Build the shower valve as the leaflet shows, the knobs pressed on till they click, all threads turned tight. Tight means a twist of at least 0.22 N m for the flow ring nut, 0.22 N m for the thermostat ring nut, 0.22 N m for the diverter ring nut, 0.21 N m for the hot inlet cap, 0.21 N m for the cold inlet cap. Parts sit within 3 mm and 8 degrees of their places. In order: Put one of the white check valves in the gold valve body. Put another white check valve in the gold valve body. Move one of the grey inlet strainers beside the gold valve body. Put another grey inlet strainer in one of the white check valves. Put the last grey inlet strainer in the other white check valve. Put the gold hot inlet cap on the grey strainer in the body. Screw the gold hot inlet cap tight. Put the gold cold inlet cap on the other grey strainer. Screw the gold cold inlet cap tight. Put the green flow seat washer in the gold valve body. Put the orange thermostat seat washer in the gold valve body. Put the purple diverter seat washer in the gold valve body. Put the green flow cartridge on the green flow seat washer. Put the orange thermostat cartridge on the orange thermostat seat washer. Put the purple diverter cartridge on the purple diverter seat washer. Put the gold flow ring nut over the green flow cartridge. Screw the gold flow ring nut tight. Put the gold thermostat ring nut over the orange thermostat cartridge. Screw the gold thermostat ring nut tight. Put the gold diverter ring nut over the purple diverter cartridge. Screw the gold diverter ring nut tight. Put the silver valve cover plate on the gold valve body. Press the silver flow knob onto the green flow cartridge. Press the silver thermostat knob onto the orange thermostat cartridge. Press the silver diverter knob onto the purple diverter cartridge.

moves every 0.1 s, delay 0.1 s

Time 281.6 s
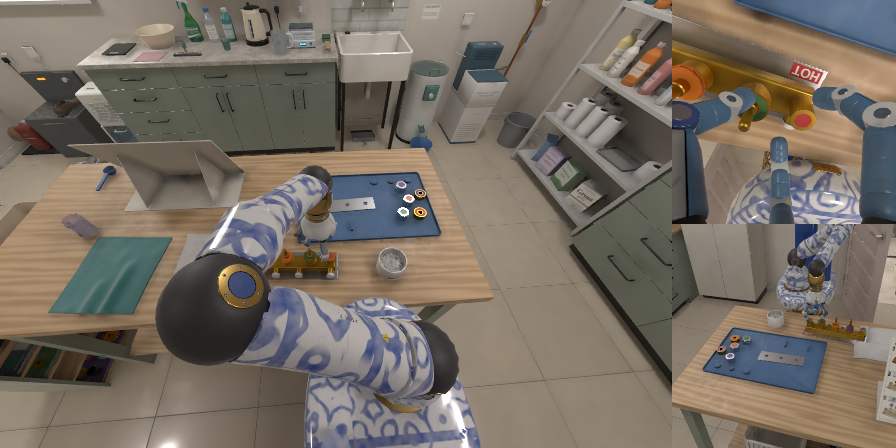C554 R498654349499600500600501492057t500463646i532518646m468515646e478558277 E496554

R556497529500469500500m500503501
R555498529500469499500m500501500
R556499529501468499500
R556500529501468499500e531496541
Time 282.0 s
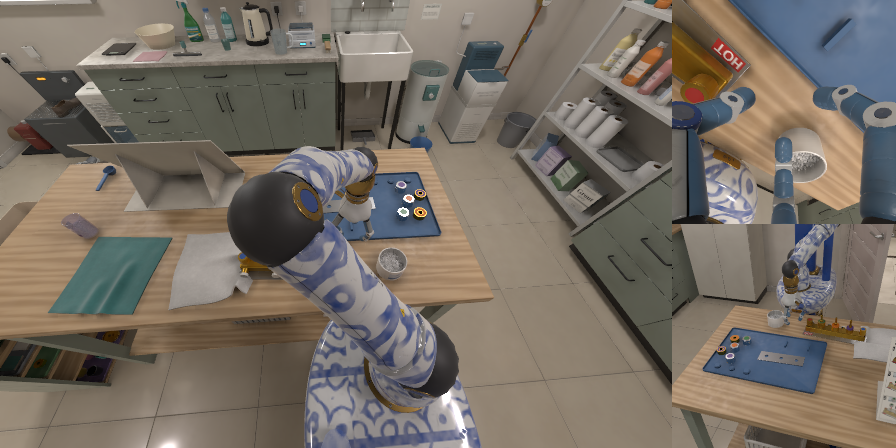C554 R520654360499600499594501534057t500464646i532518646m468518647e488553293 E496554

R555500529500469499500e530501541
R555501529500469500500e533504540
R556502528501468500500e535506537
R556504528501469500500e536509535
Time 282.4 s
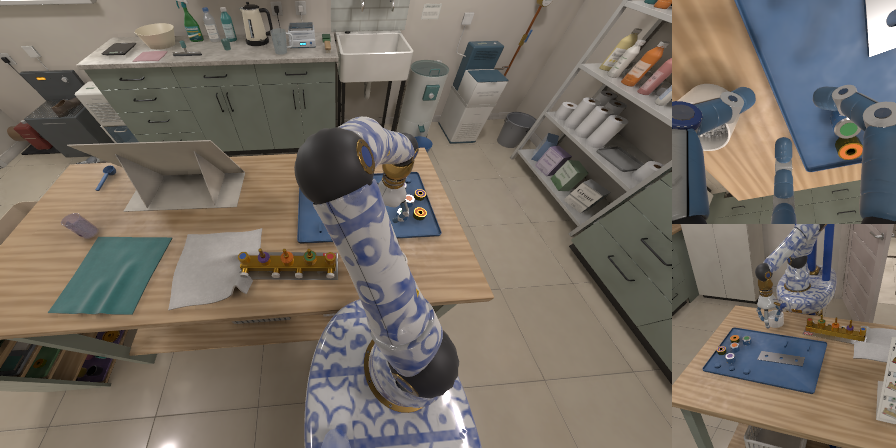C554 R548654374499600499562501578057t500464646i532518646m468518647e506554316 E496554

R555505529501469500500e537512535
R555508529501468500500e538515533
R553511527501469500500e539518530
R542515522501474500500e533518524
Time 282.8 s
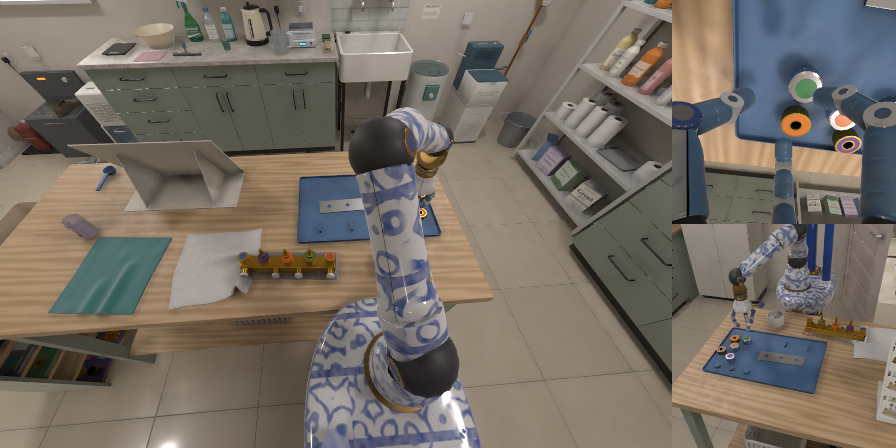C554 R572658387499600498519502598057t500464646i532518646m468518647e524561331 E496554

R530518516502480500500e524516517
R517518509502486499500e515512511
R507515504501491499500
R501508501
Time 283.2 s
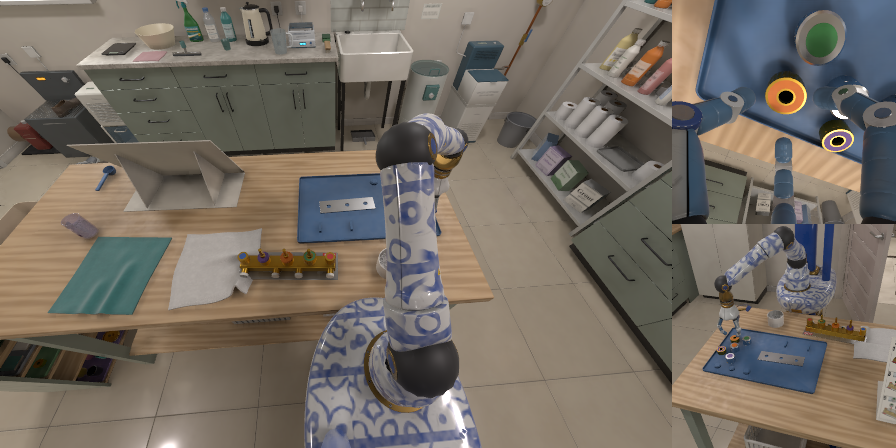C554 R581664391500600499496501600057t500464646i532518646m468518647e531566337 E496554

R499502500501499500500
R499500500
hold
hold
hold
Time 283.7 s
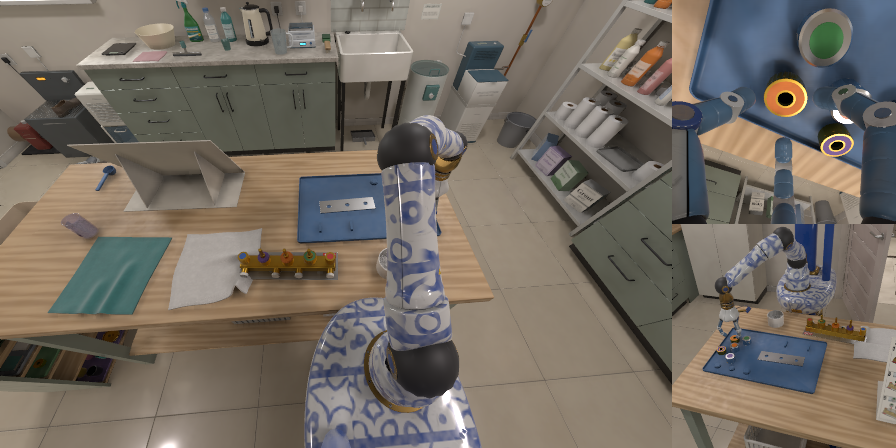C554 R581665391500600500494500600057t500464646i532518646m468518647e532567337 E496554

R500505499500501500500
R500511499500502500500
R499514500500502500500
R499514500
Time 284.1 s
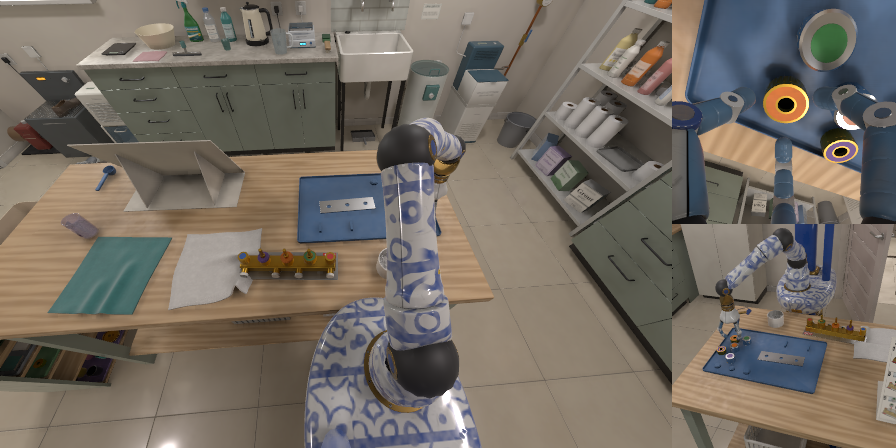C554 R581670391500600500496500600057t500464646i532518646m468518647e532569338 E496554

R500511500500501500500
R500508500
R500505500
R500503500
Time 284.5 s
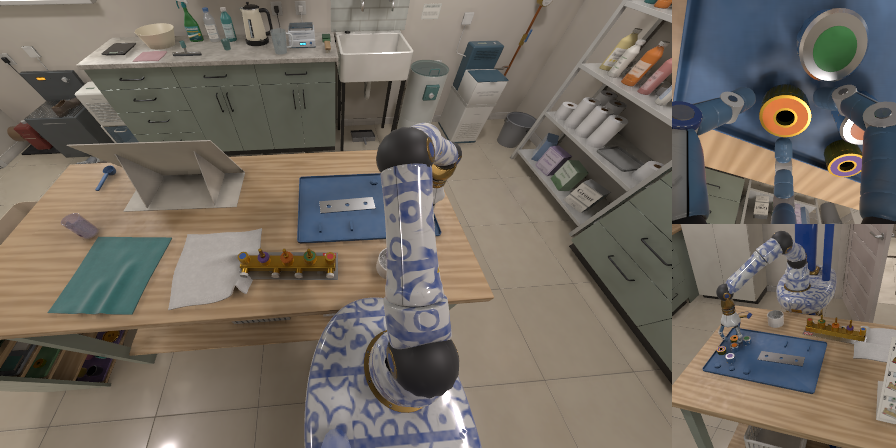C554 R581673391500600499497500600057t500464646i532518646m468518647e533570340 E496554

R500502500
hold
hold
hold
R500500500500499500500t500505500i496498500m505498500
